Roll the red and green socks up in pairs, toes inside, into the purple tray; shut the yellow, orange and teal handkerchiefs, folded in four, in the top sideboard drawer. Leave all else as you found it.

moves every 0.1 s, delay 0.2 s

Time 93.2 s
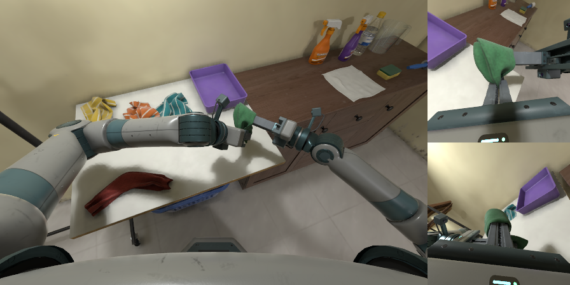C556 R518616358418511556536586536003e632624260 L525633349558569544578468447005e404605325 E500556

L491496503502500504500
hold
L497498501501500501500
hold
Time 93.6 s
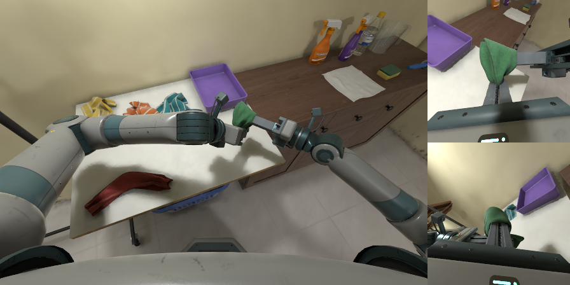C556 R518616358418511556536586536003e632624260 L522631350554571546580474446005e403603326 E500556

hold
hold
R499499499497500502500 L499498498499500501500
R499499499494500505500 L499497498498500502500
R499499499489501508500 L499496498497500503500e503488509
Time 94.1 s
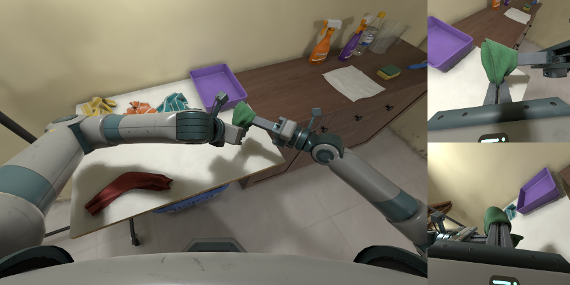C556 R518616358418511556536586536003e632624260 L522631350554571546580474446005e404603327 E500556

R499499498485501510500 L499496498496500503500e503489508
R499499498483502511500 L499496498496500503500e504489508
R499498499483502512500 L498496497496500503500
R499499499483502512500 L498496497496500503500
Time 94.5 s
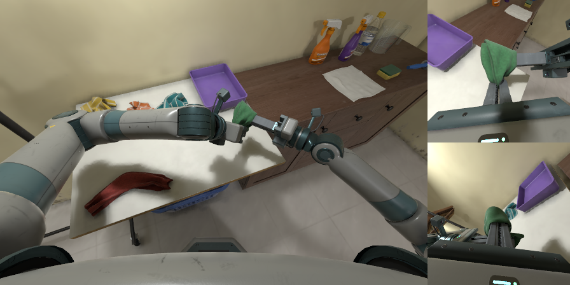C556 R518616358417511555527593523004e630625259 L522631350552574543581474447005e405599329 E500556

R499499499482502512500 L498496498496500503500
R499499499482502512500 L499497498496500503500
R499499499482503512500 L499497498496500503500
R499499499483503512500 L498496498496500503500
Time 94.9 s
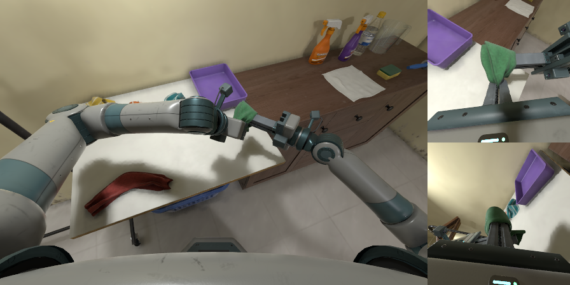C556 R518616358417510555514599502004e628628258 L521629350549578540582475449005e407596331 E500556

R499499498482502512500 L498496498496500503500
R499499498482502512500 L499496498496500502500
R499499499482502512500 L499496498496501502500
R499499499483502512500 L499496498496500503500
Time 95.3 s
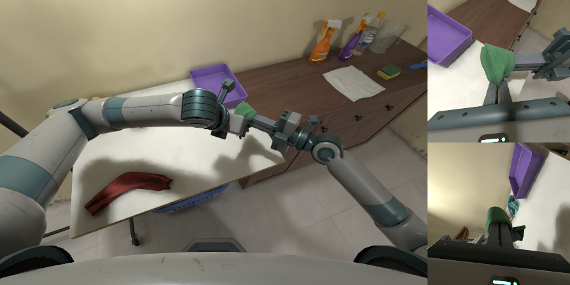C556 R518616358417510556499598480004e625631256 L521628349546581536583475450005e408594333 E500556

R499498499483502511500 L498496498496500503500
R499499499485502510500 L499497498496500503500
R499499499489502508500 L499497498497500503500
R499499499493501505500 L499498498498500502500
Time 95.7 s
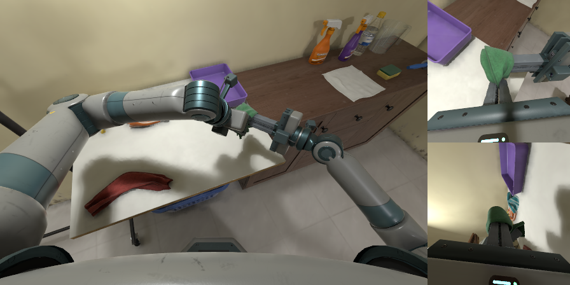C556 R518616358417510555485591461003e622634255 L521627349544584531583475451005e410591335 E500556

hold
L499499499
hold
hold
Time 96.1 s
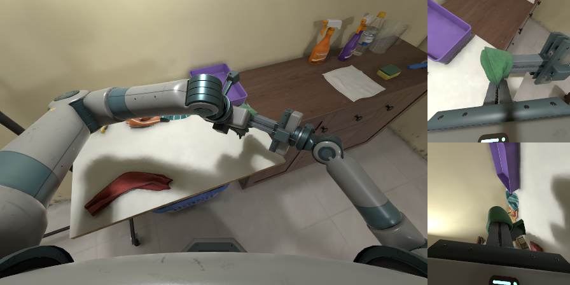C556 R518616358417510556479586453003e621635254 L521627348542586529584475451005e411590335 E500556

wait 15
L497499496500500500540
L493497491500500500540
L488493486500500500540
L485488483500500500532
L485483484500502501500
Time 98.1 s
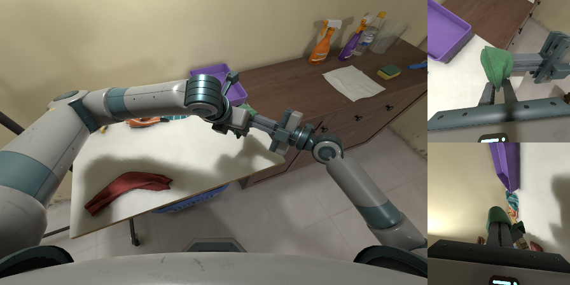C556 R518616358417510555479586454003e621635254 L519626347542586529584475451045e409590335 E500556

L487480486500504502509
R499499499 L492481491501510503500
L495484496501516505500
L496485500502520507500
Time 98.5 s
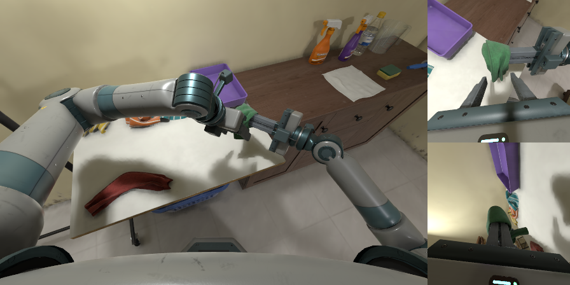C556 R518616358417510555479586454003e621635254 L515621342542586528583476449068e406586336 E500556

L497486502502521508505
L496486504502521508500
L496487505501521507500
L495487507501521507500e499474506
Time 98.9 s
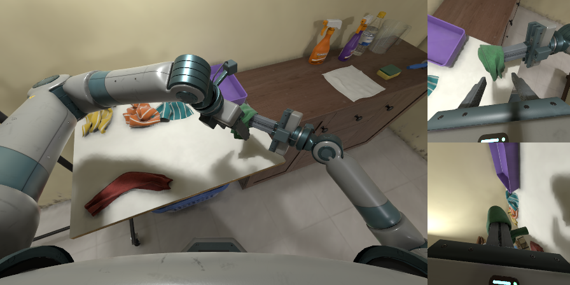C556 R518616358417510555479586454003e621635254 L514616342541589521570484430073e406577338 E500556

L495487507502521507504
L495487509502521508500
L494488509502521508500
L494489509502521508500
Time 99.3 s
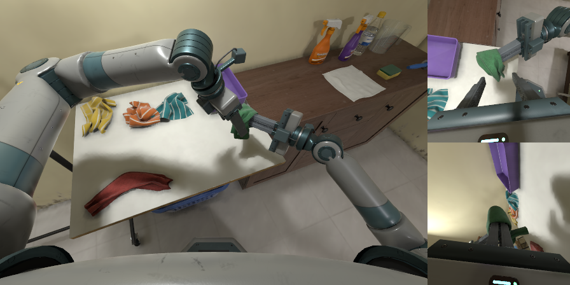C556 R518616358417510555479586453003e621635254 L512611345536593511548492413077e406568340 E500556

L493490510502521507504
L493490510502521507500
L493490510502522507503
L494490509502522508500
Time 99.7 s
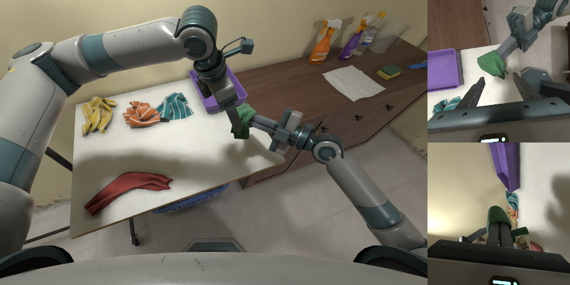C556 R518616358417510555479586454003e621635254 L510608348530595506528497404081e408562342 E500556

L494491509502521508500
L495491509502521508500
L496492509503521507500
L497492509503521507500
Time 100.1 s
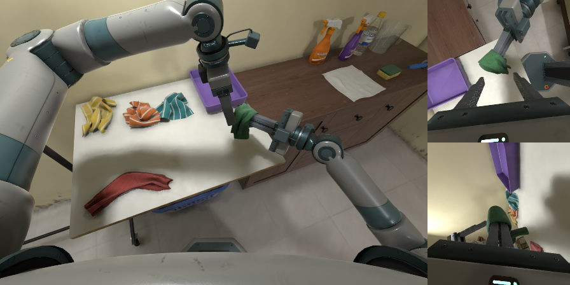C556 R518616358417510555479586454003e621635254 L509605352522598501502500400084e412557343 E500556

L499492510502521507504
L501492511502521508500
L503493512502521508500
L504493513503521508500
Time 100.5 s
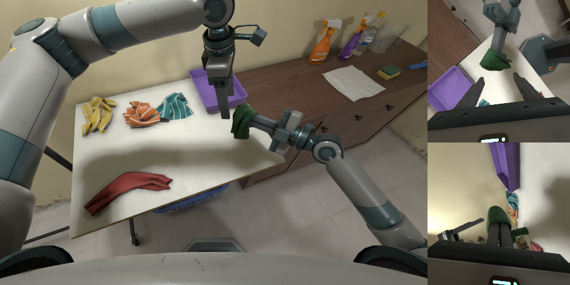C556 R518616358417510556479586454003e621635254 L508602356513599498476502403088e418553345 E500556

L504494513503520507500
L503495511502517506500
L502496508502513505505
L501497504501508503500
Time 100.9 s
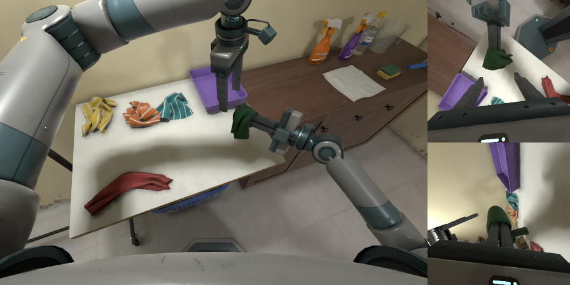C556 R518616358417510556479586454003e621635254 L510601360504600499452501412088e426548346 E500556

L500498501501504501497
hold
hold
hold
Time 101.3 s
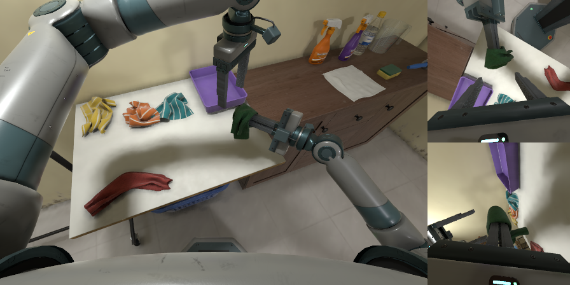C556 R518616358417510555479586454003e621635254 L510600362500600500444500417090e428547346 E500556

hold
hold
R499499499497501502500 L502500497
R499499499494501504500 L504501496
R499499499490502507500 L507502495
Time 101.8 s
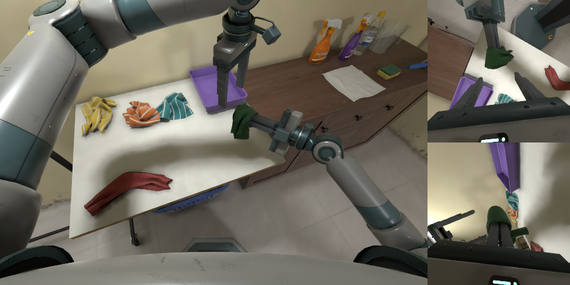C556 R518616358417510556479586453003e620635254 L511600362500600500444500417090e428547346 E500556

R499498499488502510500 L507502494
R499498499486502512500 L508502494
R499499499485502513500 L508502494
R499499499484502513500 L508502494
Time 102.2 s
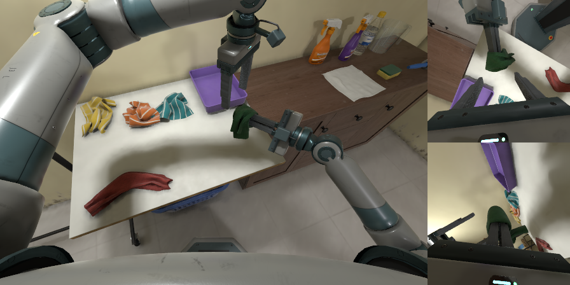C556 R518616358418509556469576443003e618637253 L513601361500600500444500417090e431548346 E500556

R499499499484502513500 L507502494500500500504
R499498499485501513500 L507501494
R499498499485501513500 L507501495500500500497
R499498499485501513500 L508501495
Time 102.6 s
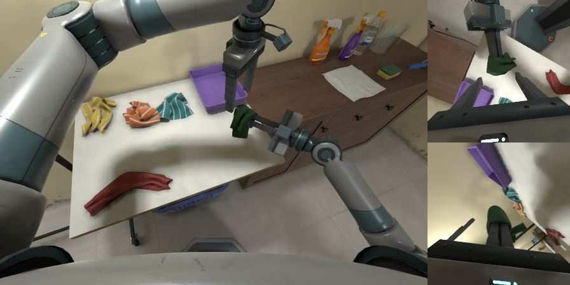C556 R518616358418506556457558430003e615639251 L516602359500600500444500417094e433548346 E500556

R499499499485501512500 L508502494e509498500
R499499499487501510500 L508502494
R499499499490501508500 L507501494
R499499499494500505500 L505501496
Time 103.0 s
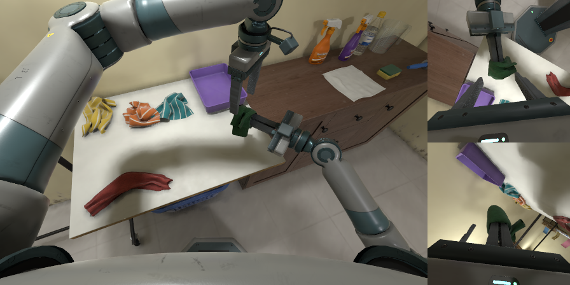C556 R518616358417504556449538423003e613641249 L519603357500600500444500417091e436548346 E500556

hold
hold
hold
hold
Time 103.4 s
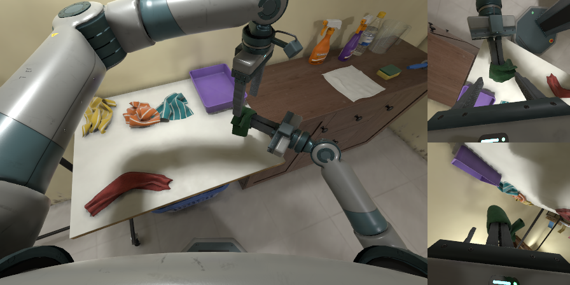C556 R518616358417504556448531421003e612641249 L521604357500600500444500417091e438548346 E500556

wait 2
L499501499500500500503
L499503499501500500492
L500507499
L501509498500500500495
L501510498500500500500
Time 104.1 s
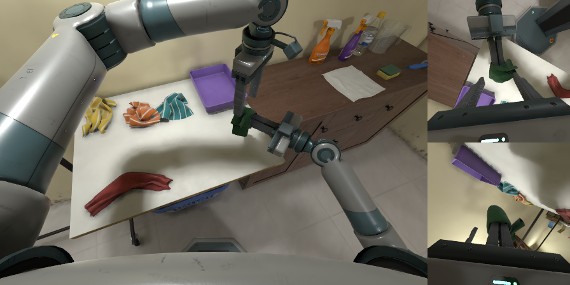C556 R518616358417504556448531421003e612641249 L521605357500600500444500417083e438549346 E500556

L500510499
L499511499
L499511499
L499511499
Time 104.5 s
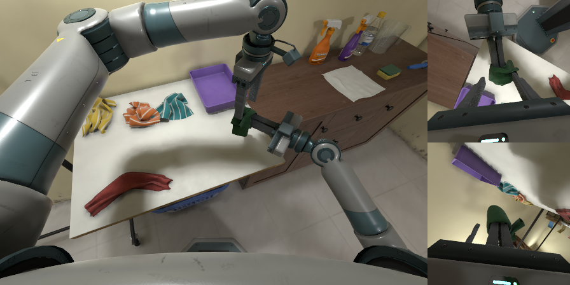C556 R518616358417504556448531421003e612641249 L522609357500600500444500417078e438552346 E500556

L499511499500500500497
L499511499
L499511499
L499511499
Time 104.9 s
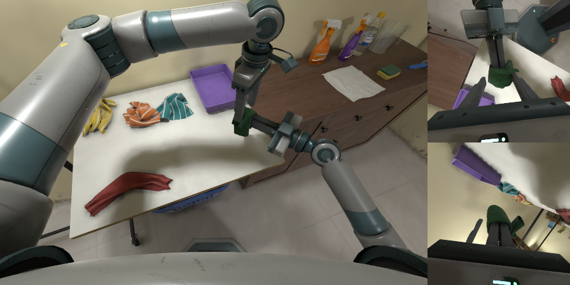C556 R518616358417504556448531421003e612641249 L522613357500600500444500417075e438554346 E500556

L499511499500500499494
L499510499
L499510499501500500492
L499510498
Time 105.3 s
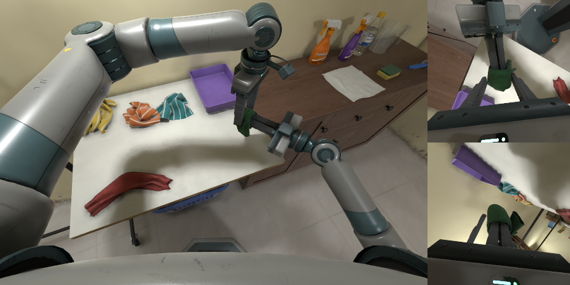C556 R518616358417504556448531421003e612641249 L522617357500600500444500417069e437557346 E500556

L499511497501500500490
L498509497500500499490
L498507498500499499493
L498505498
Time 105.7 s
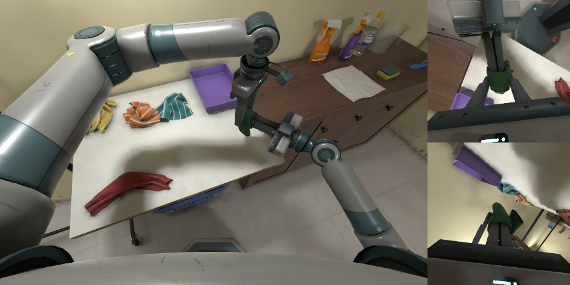C556 R519616358417504556448531421003e612641249 L521620356500600500444500417052e437559346 E500556

hold
hold
hold
hold
hold
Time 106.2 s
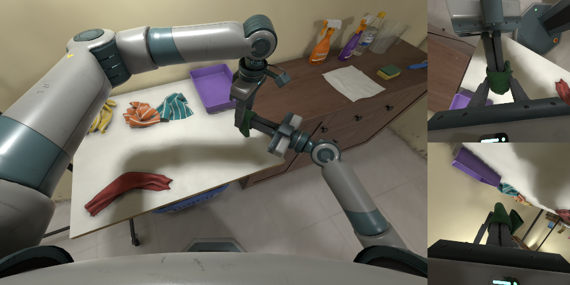C556 R518617358417504556448531421003e612641249 L521621356500600500444500417049e437560346 E500556

hold
R498494498500500501509 L499502499501500500515
R497494498500500501515 L499502499501500500503
R497494498501500501504
R497496498501500500493 L498499500500500500493
R497496498
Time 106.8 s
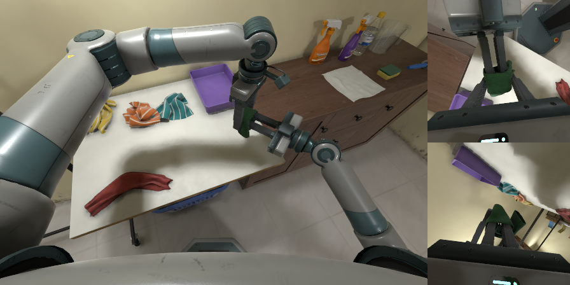C556 R518616358417504556447531421005e612641249 L521622355500600500444500417053e436560346 E500556

R498496499500500501500 L499499499500500500497
hold
R498497498
R498498498500500500500
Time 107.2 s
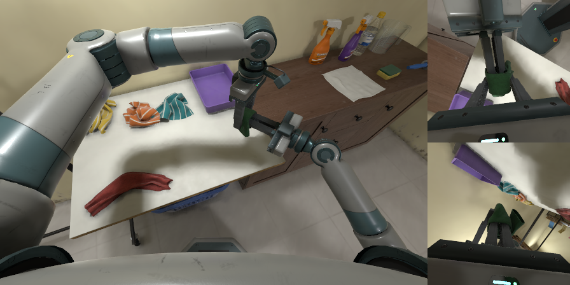C556 R518615358417503556447531421007e612641249 L521622355500600500444500417055e437560346 E500556

hold
hold
L499500500501500500504
hold
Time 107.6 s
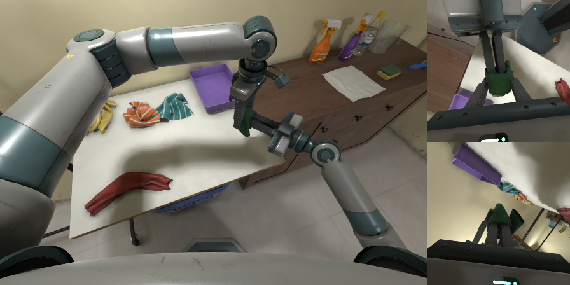C556 R518615358417503556447531421007e612641249 L521622355500600500444500417055e437560346 E500556

L499499500500500500496
hold
hold
hold
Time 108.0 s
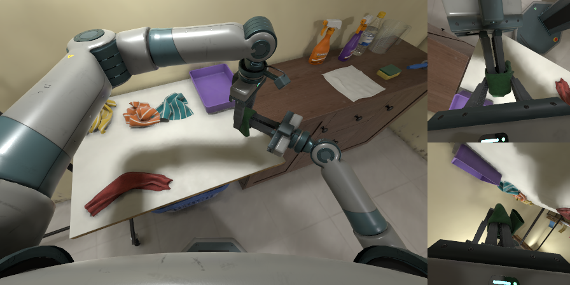C556 R518615358417503556447531421007e612641249 L521622355500600500443500418056e437560346 E500556

hold
R500499497502500499500
R501499496504500497500
R502499496505499496500
R502500496506499496500
R502500496506499496500 L499499500
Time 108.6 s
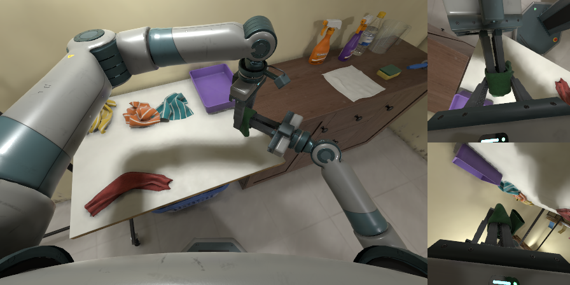C556 R519615357418503556448535422007e613641249 L521622355500600500443500418056e437560346 E500556

R503501496506500496500
R503501495506499495500
R503501495506499495500
hold
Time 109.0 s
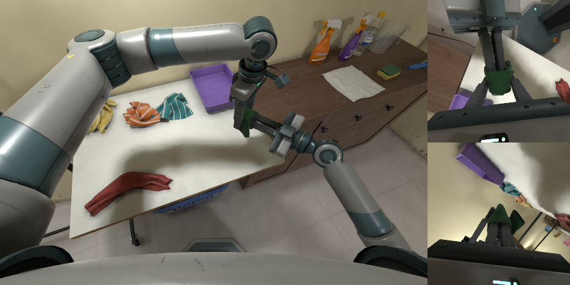C556 R520615357417503556450542424008e614640248 L521622355500600500443500418056e437560346 E500556

hold
hold
hold
hold
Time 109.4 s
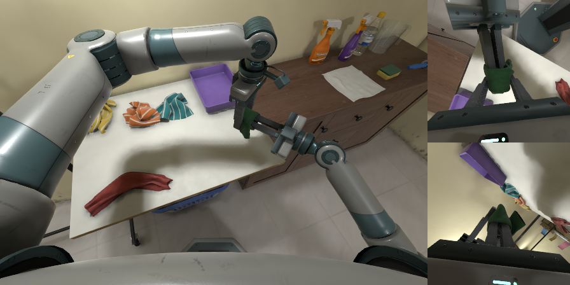C556 R520616356417503556452547426008e616639248 L521622355500600500443500418056e437560346 E500556

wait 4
R499499498498500501500 L499496498501499500540
R499499498497500503500 L499494496501499500540
R499499499495500504500 L500494493500499500540
R499499499495500504500 L502496491500500500513
R499499499495500504500 L504498491
R499499499495500504500 L506499491
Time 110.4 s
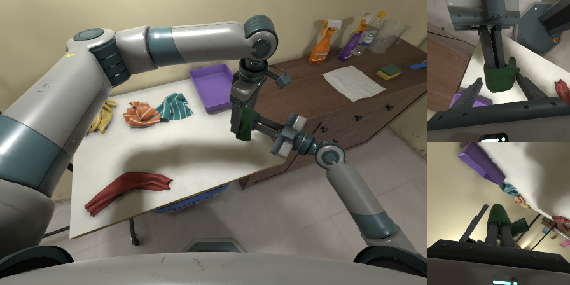C556 R520616356417503556450542424008e615639247 L521620354500600501444500417108e437559346 E500556

R499499499495500504500 L506499491
R499499499495500504500 L507499491
R499499499495501504500 L507499492
R499499499495501504500 L507499492
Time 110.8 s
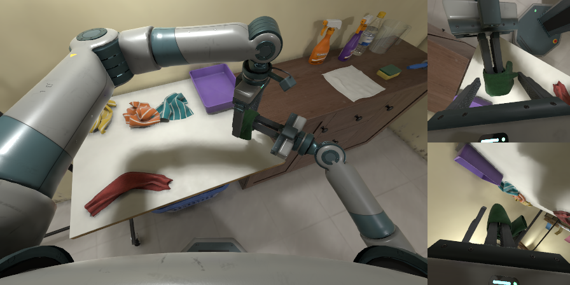C556 R520615356417502556449535422008e615640247 L523620351500600501444500417108e439559346 E500556

R499499499495500504500 L506499492
R499499499495500504500 L507499492
R499499499495500504500 L507499493
R499499499495500504500 L508499493
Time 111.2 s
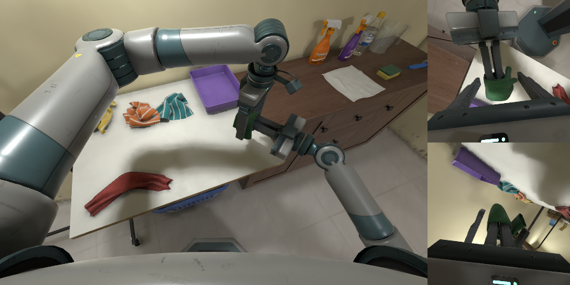C556 R520616356417501556446526420008e614640246 L526620349500600501444500417108e442560346 E500556

R499499499495500504500 L507499493
R499499499495500504500 L508499493
R499499499494500504500 L508499494
R499499499494500504500 L508499494
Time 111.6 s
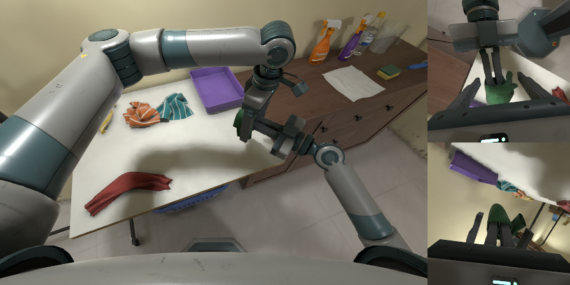C556 R520616356417501556445518418008e613641246 L529620347500600501444500417108e445560346 E500556

R499499499495500504500 L508499495
R499499499495500504500 L508499495
R499499499495500504500 L509499496
R499499499495500503500 L509499497500500499460
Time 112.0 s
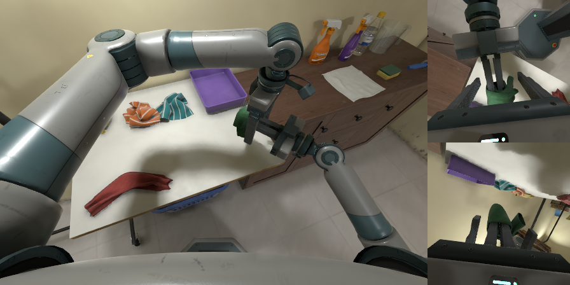C556 R520616356417500556445511417008e613641246 L532620345500600501444500417108e448560345 E500556

R499499499495501504500 L508500500500500499460
R499499499495501504500 L507501502500500500460
L504501502500500500482
L502500500
